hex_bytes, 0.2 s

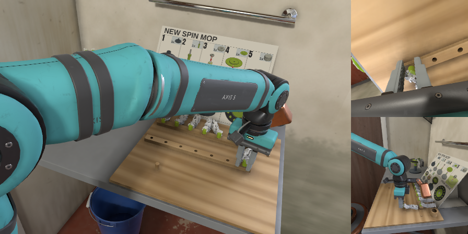R 222 503 535, 0 100 0, -85 0 52, 20. Camera 545, 4 56 83, 100 -7 0

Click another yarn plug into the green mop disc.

79E80280A7FD807800D28
